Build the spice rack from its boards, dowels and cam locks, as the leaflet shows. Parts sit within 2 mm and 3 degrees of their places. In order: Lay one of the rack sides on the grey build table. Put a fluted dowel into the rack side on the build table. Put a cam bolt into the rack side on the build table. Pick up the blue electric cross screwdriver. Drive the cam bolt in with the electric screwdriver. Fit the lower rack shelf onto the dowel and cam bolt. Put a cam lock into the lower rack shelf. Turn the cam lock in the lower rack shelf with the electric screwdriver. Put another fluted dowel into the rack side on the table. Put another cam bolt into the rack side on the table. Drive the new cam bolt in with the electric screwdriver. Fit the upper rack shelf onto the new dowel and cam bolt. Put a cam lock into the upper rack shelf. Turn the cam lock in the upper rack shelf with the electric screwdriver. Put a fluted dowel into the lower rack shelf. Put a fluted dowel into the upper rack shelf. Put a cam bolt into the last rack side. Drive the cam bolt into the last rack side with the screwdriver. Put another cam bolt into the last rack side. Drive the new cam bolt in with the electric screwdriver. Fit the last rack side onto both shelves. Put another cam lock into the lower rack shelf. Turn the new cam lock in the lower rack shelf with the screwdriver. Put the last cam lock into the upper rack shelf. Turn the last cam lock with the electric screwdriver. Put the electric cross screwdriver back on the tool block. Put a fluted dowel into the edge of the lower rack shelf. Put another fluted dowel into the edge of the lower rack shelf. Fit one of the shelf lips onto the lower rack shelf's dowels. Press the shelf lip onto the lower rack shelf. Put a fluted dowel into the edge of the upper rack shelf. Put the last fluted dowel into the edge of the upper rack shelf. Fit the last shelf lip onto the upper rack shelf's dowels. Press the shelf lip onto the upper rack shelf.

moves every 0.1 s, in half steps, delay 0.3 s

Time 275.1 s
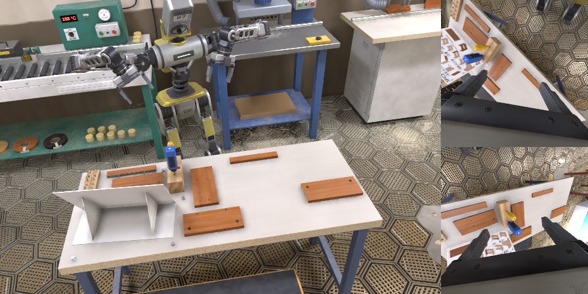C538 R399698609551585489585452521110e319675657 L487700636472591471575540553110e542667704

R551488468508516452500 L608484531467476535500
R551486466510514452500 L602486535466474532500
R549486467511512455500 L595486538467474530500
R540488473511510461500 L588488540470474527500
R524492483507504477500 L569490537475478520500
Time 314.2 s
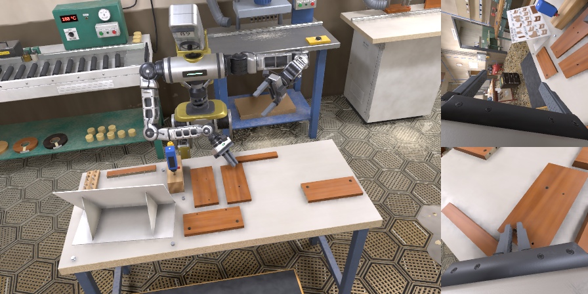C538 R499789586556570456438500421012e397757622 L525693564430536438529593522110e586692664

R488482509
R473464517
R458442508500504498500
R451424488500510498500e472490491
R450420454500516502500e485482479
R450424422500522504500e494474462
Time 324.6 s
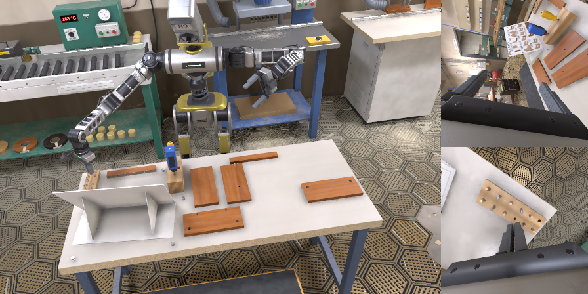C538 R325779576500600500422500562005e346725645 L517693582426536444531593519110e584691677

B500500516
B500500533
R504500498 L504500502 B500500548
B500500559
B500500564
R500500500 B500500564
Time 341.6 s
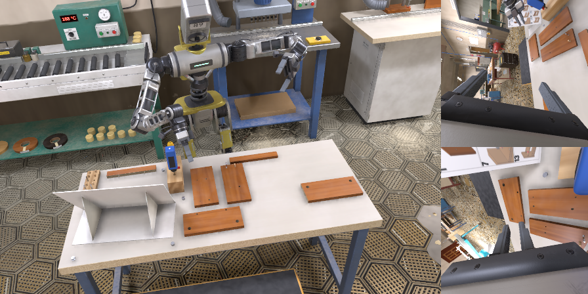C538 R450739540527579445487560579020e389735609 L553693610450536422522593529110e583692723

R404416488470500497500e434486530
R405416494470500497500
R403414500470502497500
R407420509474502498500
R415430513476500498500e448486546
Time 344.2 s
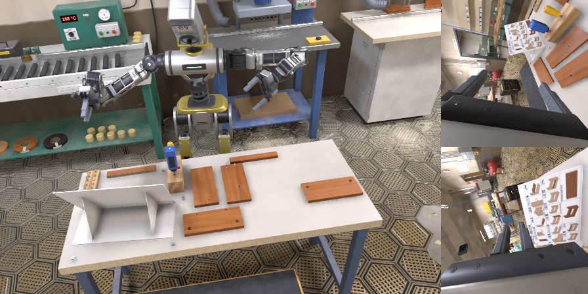C538 R343694565495536407504593536020e335725666 L514693574424536446532593519110e584691667

R503498497 L504500501
hold
R502500499
hold
hold
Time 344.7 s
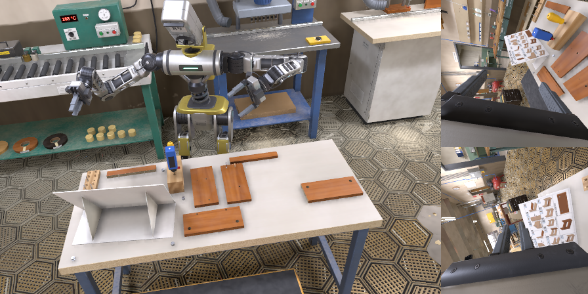C538 R330694576485536408508593535020e332725677 L501693567419537454533593515110e581691652

hold
L481510491506502507460
L459522480512504513500
L438534471518506520500
L422542465525508522500
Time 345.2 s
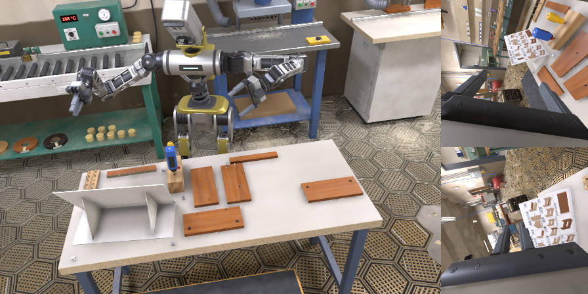C538 R330694575485536408508593535020e332725677 L501693567419536454533593515109e581691652

L409546462532506518500
L400548460537502513500
L397548463542498503500e442498408
L396546468546494494500e435480410
L405540476545490484500e427462420
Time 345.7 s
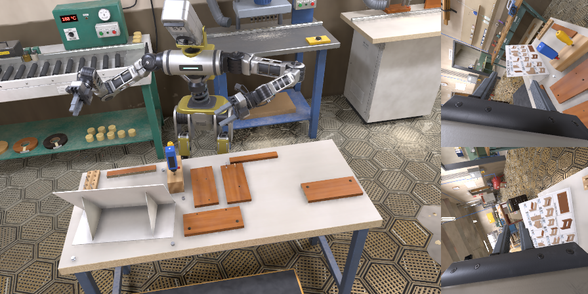C538 R330694575485536408508593535020e332725677 L480703558411530467518592536070e574694635

L417538485545486476500e426446433
L430532492544482470500e423436444
L439528497539480467500e417434452
L447526504536480464500e414432463
L455524508533478462500
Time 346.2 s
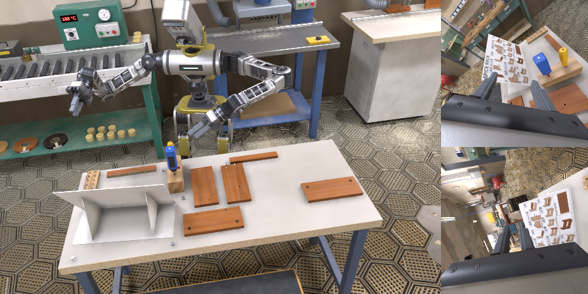C538 R330694575485536408508593535020e332725677 L454715551418553478522565573070e556687612

L460522515529476461500
L464520520527474460500
L469520523526474458500
L471520524524472458500
L474520528520470459500
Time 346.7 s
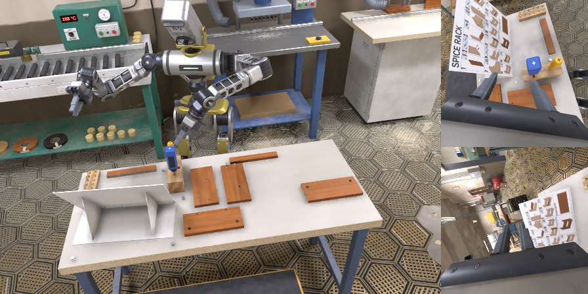C538 R330694575485536408508593535020e332725677 L440723553447583486521529593070e531670602

L475518529518468460500
L475518531517468462500
L479518530514470467500
L487510520507482481500
L496504507502494493500
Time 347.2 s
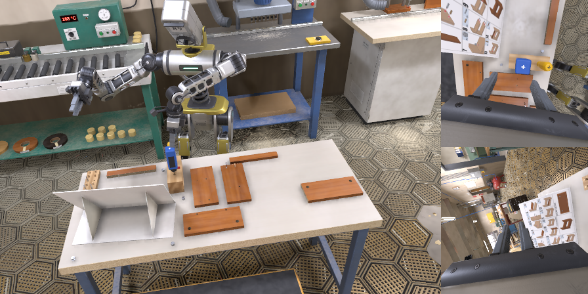C538 R330694575485536408508593535020e332725677 L433727560482598495502506600070e503663601

L502500499
hold
hold
hold
hold
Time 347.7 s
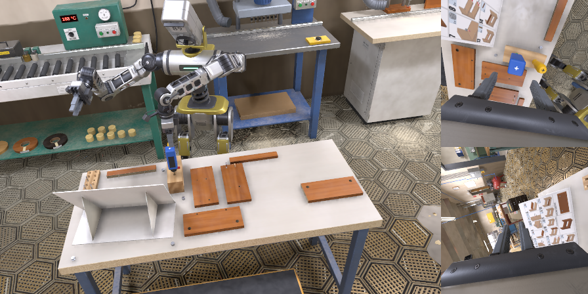C538 R330694575485536408508593535020e332725677 L431730564499600500488500599070e491664602

L492520500e490504501
L485540500
L484562502499500498500
L488576501
L492578500
L498574499
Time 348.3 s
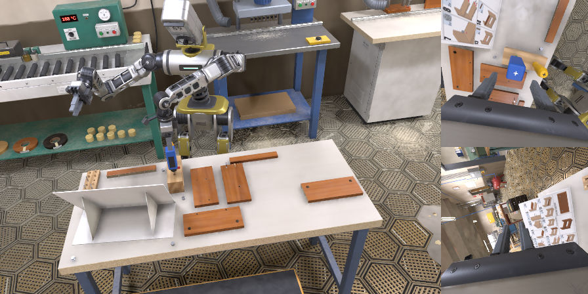C538 R330694575485536408508593535020e332725677 L428736564499600500488500599070e489666602

L500562500e491526496
L500548500
L498534501
L500524500
L500512500
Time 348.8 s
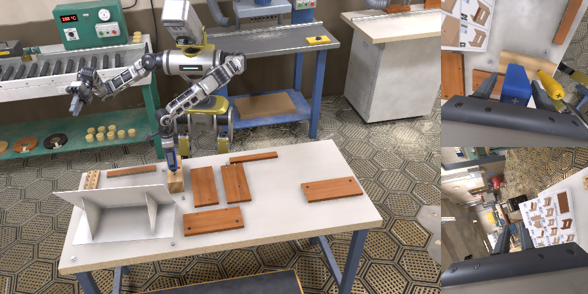C538 R330694575485536408508593535020e332725677 L427754564499600500488500599070e486676600

hold
hold
hold
L500498500500500500460
L502498499500498500460
L500500500500498500460
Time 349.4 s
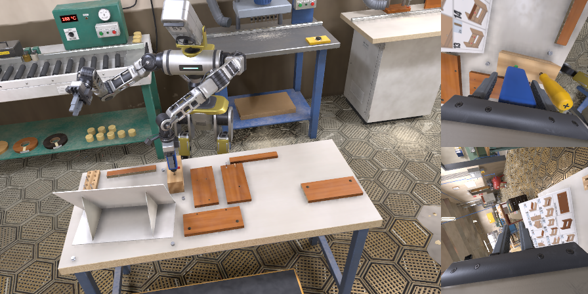C538 R330694575485536408508593535020e332725677 L427760564499600500488500599070e485679599

L500500500500500500460
L500500500500500500490
L500500500500500500490
L500494500500500500490
L500484500
L500464500
L500444500
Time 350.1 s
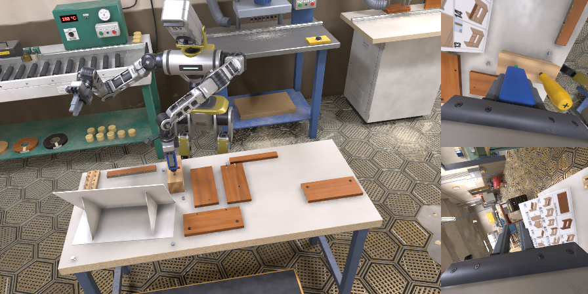C538 R330694575485536408508593535020e332725677 L427760564499600500487500599042e485679599

L500420500
L500400500e506450513
L502400501500508500500e506450515
L507414502500522500500e511460511
L513442503501534502500e518474504
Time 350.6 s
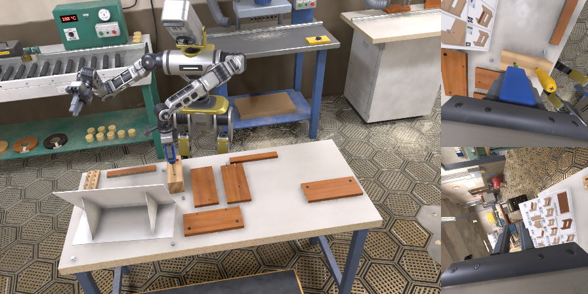C538 R330694575485536408508593535020e332725677 L427745564499600500487500599042e487673600

L516472504501546502500
L518492506502554501500
L518500506502556499500
L519502507501554502500
L519502507501554502500e526498495
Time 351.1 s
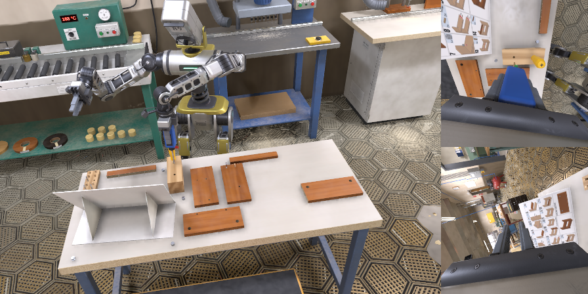C538 R330694575485536408508593535020e332725677 L430729565498600500518500598042e491664603

L520500507501556502500e524498496
L520500507501556502500e526502495
L519502507501554502500e524504496
L519502507501554502500
L520500507500556500500
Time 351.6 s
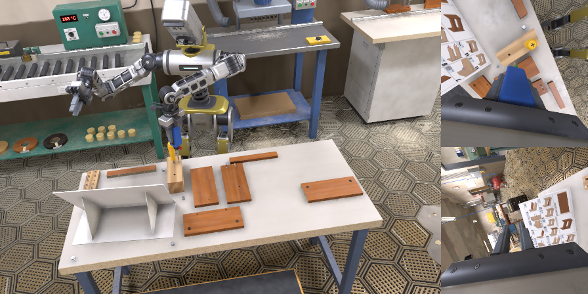C538 R330694575485536408508593535020e332725677 L435729567498600502562500579042e498664601

L520500507500556500500
L520500507501554502500
L521502509501554502500e524504498
L520502507501556502500e520502499
L520502507501556502500e522504498
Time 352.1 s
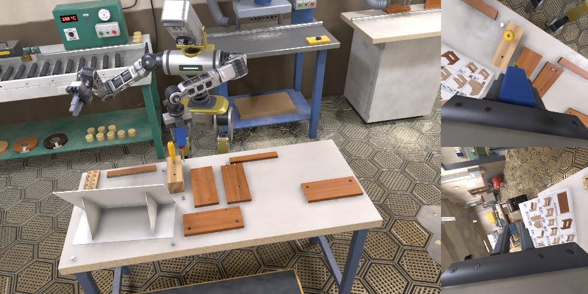C538 R330694575485536408508593535020e332725677 L440730568498600503593501536042e505666599

L521502509501554502500e524508498
L521502509501554502500e522508498
L520502507501556502500e520508499
L520502507501556502500e523508500
L521502509501556502500e523508500
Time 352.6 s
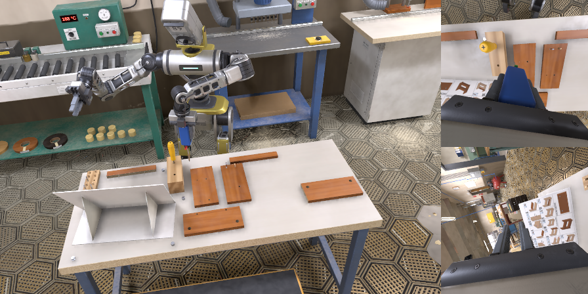C538 R330694575485536408508593535020e332725677 L447731571498600505598503478042e512668599

L521502509501556502500e523508500
L516502506501542502500e517502502
L507500502500518500500e506502500
L500498500500504500500
hold
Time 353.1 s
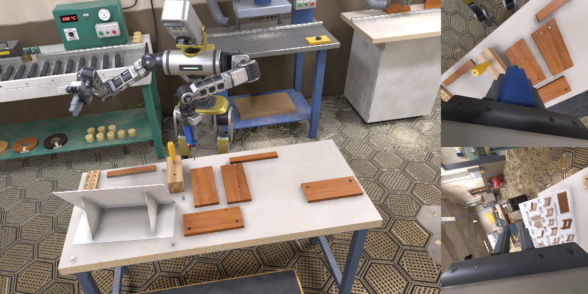C538 R330694575485536408508593535020e332725677 L452733573499600506573505432042e518670599

hold
L509500504500524500500
L519502507499548502500
L523502508499554504500
L523504508501554502500e521506503
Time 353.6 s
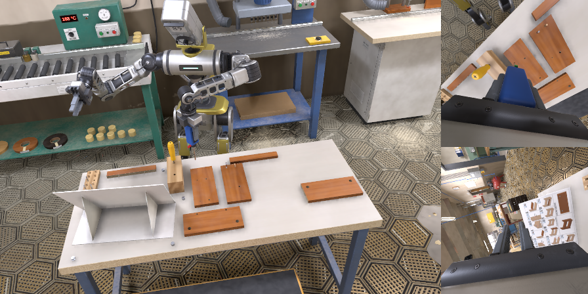C538 R330694575485536408508593535020e332725677 L453733573499600506568505427042e519671598

L520504507501556502500e518502504
L520502507501556502500e519506503
L521502509501556502500e519506503
L523504508501554502500e522506505
L523506508501554502500e522508505
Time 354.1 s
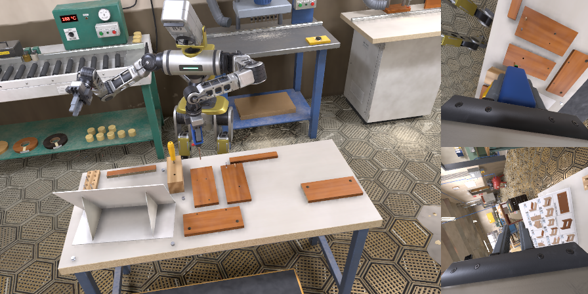C538 R330694575485536408508593535020e332725677 L458734575500600506527506404042e525673599

L522504506499556502500e522510505
L521504509499556502500e520506505
L521504509501554502500
L520506507501554502500
L520506507501556502500
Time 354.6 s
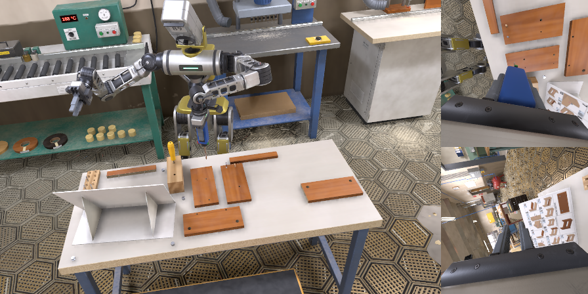C538 R330694575485536408508593535020e332725677 L464736577501600505474505404042e531676600

L523506508501556502500
L523506508501556502500
L523506508499556502500e523502510
L521506509499554502500
L523506508501554502500
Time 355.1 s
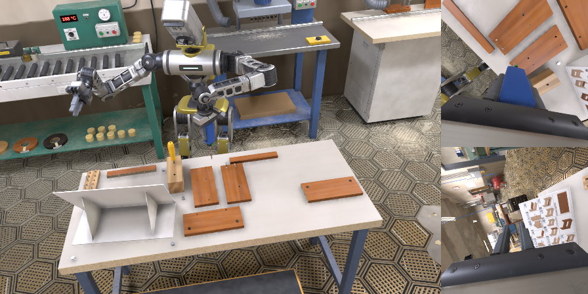C538 R330694575485536408508593535020e332725677 L470738579502600505428505431042e537679602

L522506506501556502500
L520506507499556502500
L521506509499554502500
L523508508501554502500e522504513
L523508508501556502500e524504514
